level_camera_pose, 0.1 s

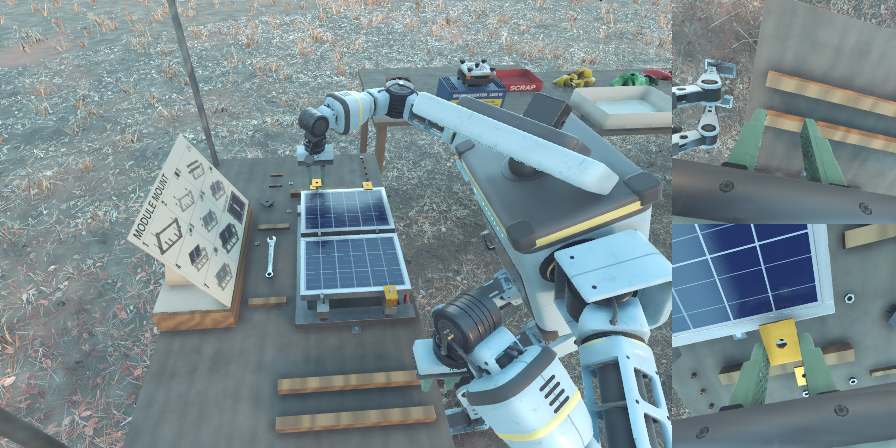R -68 706 962, 0 100 0, -100 0 -7, 29. L 181 655 275, -1 100 0, -100 -1 -9, 34. Base. Camera 1643, 0 69 73, 100 0 0
R483677490500600500400500493029 L545664319499600500400499491034 B500500500

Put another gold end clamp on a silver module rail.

R483678490500600500400500493000
